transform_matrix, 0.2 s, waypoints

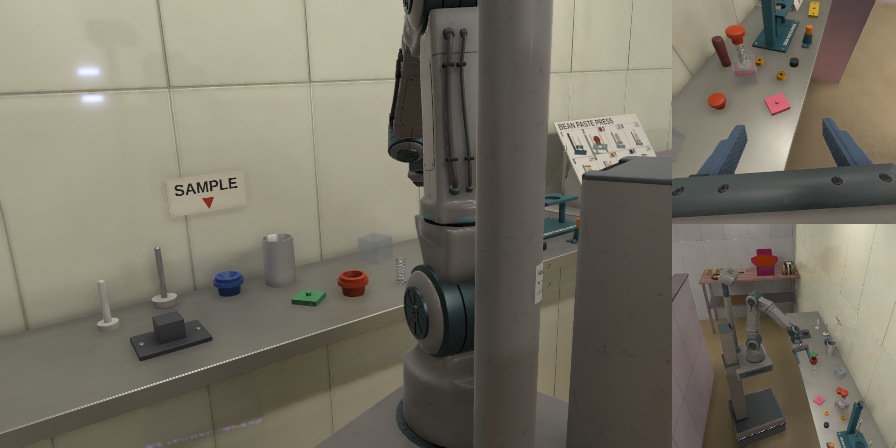R 305 -408 216, 2 -81 -58, -99 -8 8, 81. Base. Camera -257 528 423, 69 -69 -24, -72 -70 -6
matrix: 0.113 -0.993 0.022 0.305 -0.574 -0.083 -0.814 -0.408 0.811 0.079 -0.580 0.216; gripper: 0.081
base: 0.000 0.000 0.000

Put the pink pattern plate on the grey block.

matrix: 0.214 -0.969 0.126 0.332 -0.676 -0.240 -0.697 -0.493 0.705 0.064 -0.706 0.166
